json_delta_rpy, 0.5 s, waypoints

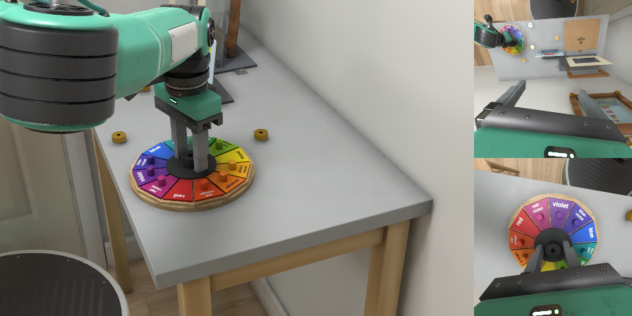R 449 -223 833, -1 0 -100, -54 84 0, 41. L 516 86 1308, 0 0 -100, 0 100 0, 110. Camera 425 -1093 1383, 9 84 -54, 99 -13 -2

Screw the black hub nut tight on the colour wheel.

{"right": {"position": {"x": 0.1, "y": 0.2, "z": -3.1}, "rotation": {"roll": -0.4, "pitch": -0.4, "yaw": -33.3}, "grip": 0.01}, "left": {"position": {"x": 0.0, "y": -0.1, "z": 0.1}, "rotation": {"roll": 0.0, "pitch": -0.1, "yaw": 0.0}}}
